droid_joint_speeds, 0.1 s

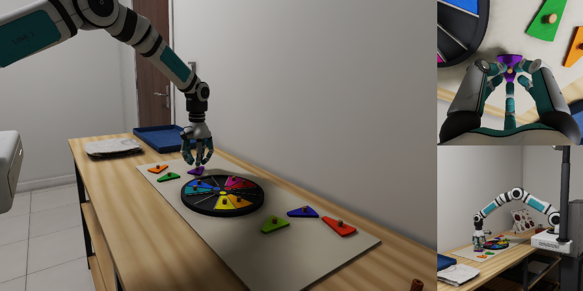R joints -18 51 75 0 53 -53, 678 206 54, 0 0 -100, 32 95 0, 31, tips 0 -23 147, 23 -7 147, 14 19 147, -14 19 147, -22 -7 147. Torso joints 680. Base. Camera 244 -625 386, 52 81 -28, 85 -53 3

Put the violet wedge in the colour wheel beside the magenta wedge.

[0.00, 0.13, -0.04, 0.00, -0.09, 0.00, 0.82, 0.000, 0.011, 0.000, -0.009, 0.006, 0.001, -0.011, -0.011, 0.000, 0.000, 0.000, 0.000, 0.012, 0.011, 0.000, -0.001, 0.000, 0.000, 0.00]
